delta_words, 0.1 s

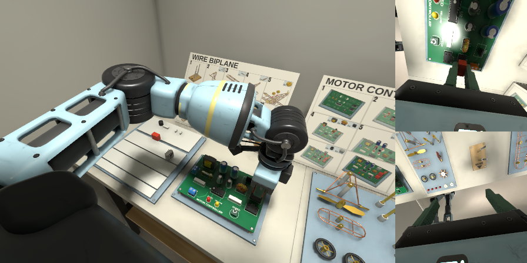R 490 165 -18, 0 100 0, 85 0 -52, 110. L 165 428 257, 0 100 0, 51 0 86, 17. Base. Head 31 41. Camera 490, 0 66 75, 100 0 0

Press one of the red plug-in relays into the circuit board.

R right 0 L down 9 away 1 tipaway 0 close 9 B500500500
